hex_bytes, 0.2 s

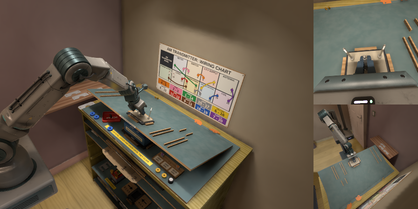R -36 701 961, 35 88 34, 70 0 -71, 7. Base. Camera 1700, 4 56 83, 100 -7 0

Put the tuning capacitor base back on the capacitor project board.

8098017FA800800800FFF800800800
